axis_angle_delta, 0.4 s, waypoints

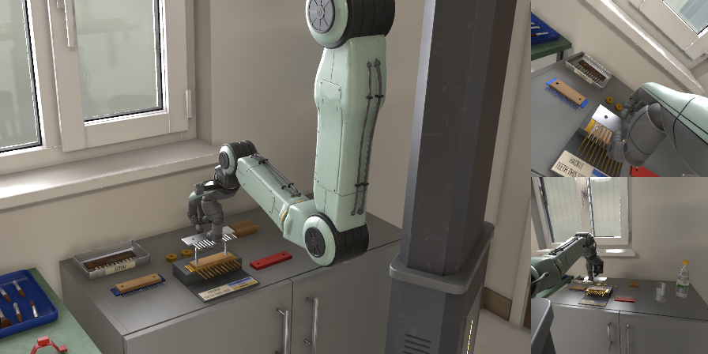R 488 -188 916, -4 3 -100, 89 -45 -5, 16, tips 22 32 129, 23 79 131, 8 54 76, -14 51 67. Base. Camera -319 1050 1653, 43 -83 -36, -88 -47 2

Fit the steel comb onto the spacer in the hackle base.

position: -0.3 -0.8 -1.4; rotation: -0.91 0.37 -0.17 0.5; gripper: 0.0; thumb: 0.0 1.0 -0.4; index: 0.2 -1.1 -0.5; middle: 0.0 0.0 0.0; ring: 0.0 0.0 0.0
base: 0.0 0.0 0.0
